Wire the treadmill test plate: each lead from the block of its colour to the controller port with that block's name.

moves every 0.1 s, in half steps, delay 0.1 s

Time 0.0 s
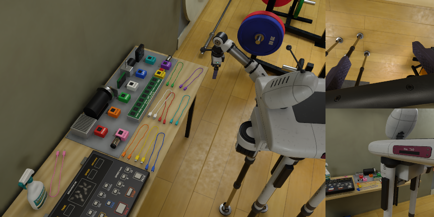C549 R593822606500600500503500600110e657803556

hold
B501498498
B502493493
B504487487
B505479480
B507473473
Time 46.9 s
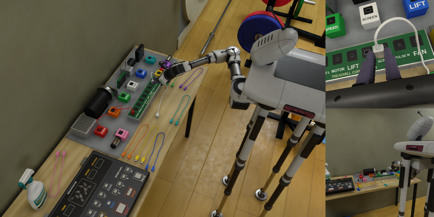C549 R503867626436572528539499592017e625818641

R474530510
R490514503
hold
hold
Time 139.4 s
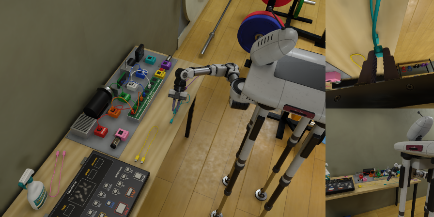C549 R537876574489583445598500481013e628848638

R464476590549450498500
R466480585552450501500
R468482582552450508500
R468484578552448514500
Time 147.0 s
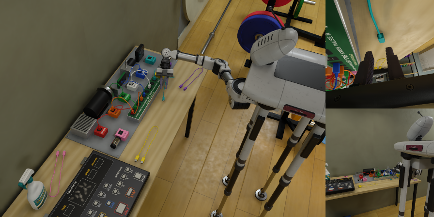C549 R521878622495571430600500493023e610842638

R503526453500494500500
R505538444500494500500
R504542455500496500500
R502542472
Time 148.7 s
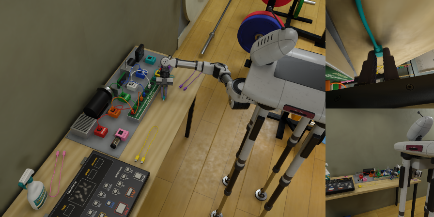C549 R521886612499571430600500498013e611849637

R510414555519486501500
R511416580528480502500
R514420590534474503500e477398507
R513426596539468505500
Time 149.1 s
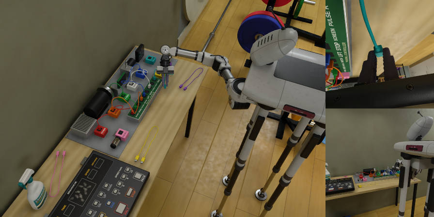C549 R523870624505581441600501509013e609835639

R514430598544466508500e491368496
R508440598545464512500e500386492
R500440600548464515500e503410489
R489448599547462520500e508446491
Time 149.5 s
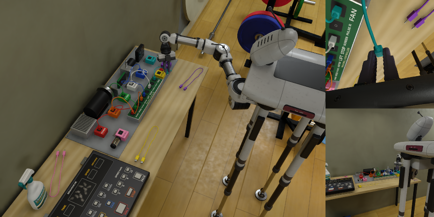C549 R526856643510595469595500532013e607812639

R481460599547460524500e513460494
R470468598545460526500e518472497
R463476594544460531500e521488502
R454486592541460534500e523514508
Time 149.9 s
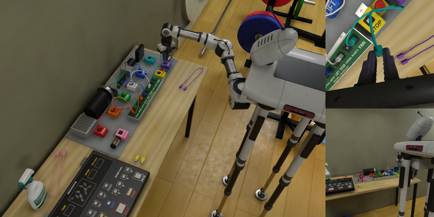C549 R522848663498600502582500557013e608803638

R448492592540460536500
R442498594536462537500
R440500594533464541500
R440512594528466540500e511552509
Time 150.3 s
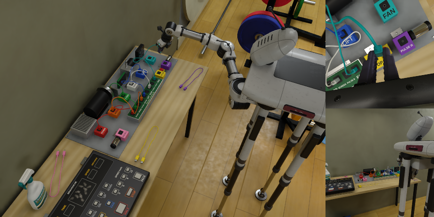C549 R512846682471593524564500577013e612807639

R441526592524466539500e502562508
R445550585519470536500e492572507
R450572573515476531500
R464590548511482524500
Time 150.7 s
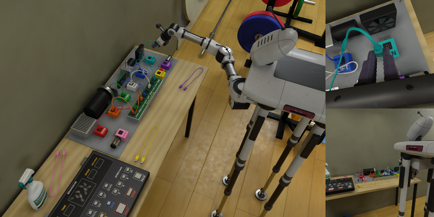C549 R501852700444578528545500589013e612818640

R476598526507488519500
R487590512
R493574504499498504500
R496542499
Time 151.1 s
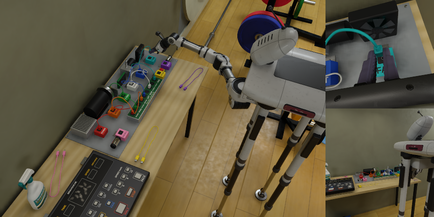C549 R496869705435571527538499592013e610833640

R498518499
hold
hold
hold
R500508500
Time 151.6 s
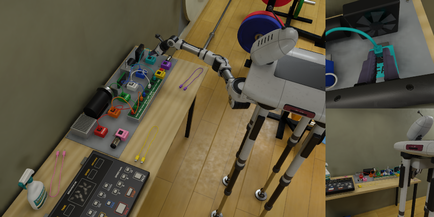C549 R496873705435571527538500593013e609837639

R502516499e504502501
R502522499
R500518500
R500516500
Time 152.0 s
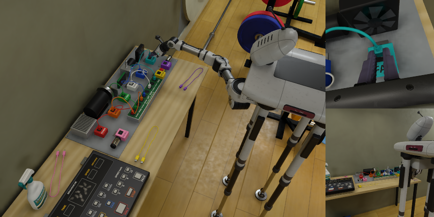C549 R496876705435571527538500593013e610837639

R500514500
R500512500
hold
hold
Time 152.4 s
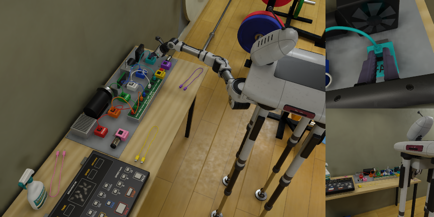C549 R496878705434570527538500593013e610839639

hold
R500512500
R500520500499500496500
R498526501498500494500
R498532501498500492500
R498532501
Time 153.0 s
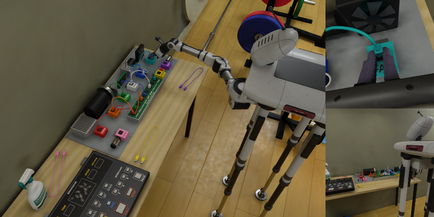C549 R496878705434571527538500593013e609839639

hold
R500514500497500497500
R500506500498500499500
R500500500500500500500
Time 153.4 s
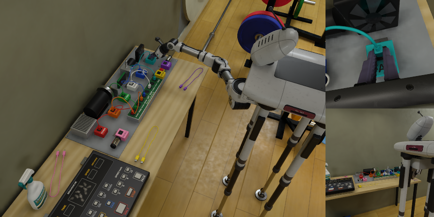C549 R496879705435571527538499593013e609839639

R500498500
R500496500501500502500
hold
hold
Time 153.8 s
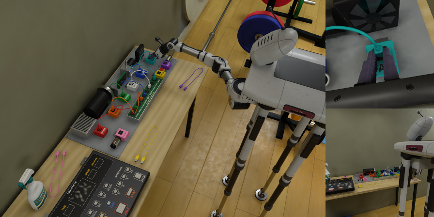C549 R496879705435571527538500593013e609840639

R500496500500500500510
hold
hold
hold
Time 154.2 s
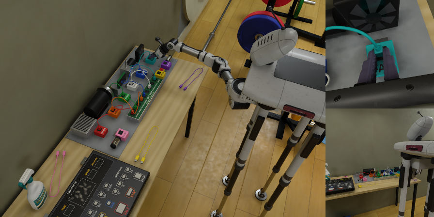C549 R496879705435571527538500593013e609839639

hold
hold
hold
hold
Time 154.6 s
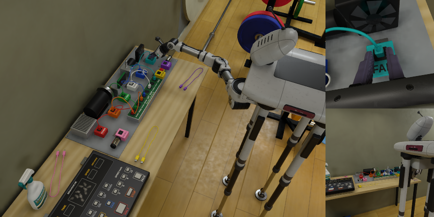C549 R496879705435571527538500593023e610839639

hold
R519478493
R535452486500502500500e549472513
R547424484499506496500
R545412483495512489500
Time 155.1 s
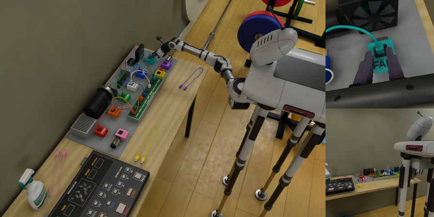C549 R499875704435571527538500592023e614837640

R537406483490522480500
R530408483486534473500e483406499
R537422470480542468500e472404496
R552442456473548466500e476412490
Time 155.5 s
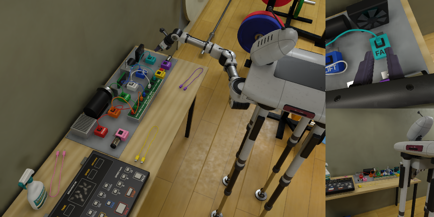C549 R507857700448579531551500586023e618823641

R561464445470552467500
R566488441465554466500
R562500440461554467500
R562508442459554472500
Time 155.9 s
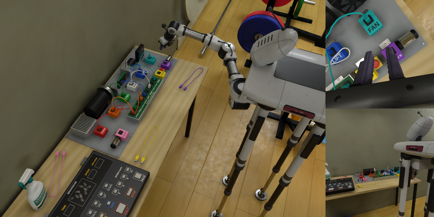C549 R519848690477594527578501563023e614809639

R561516445456556477500e487500499
R559522445453556480500e496508501
R555528446450554485500
R555532446451554489500
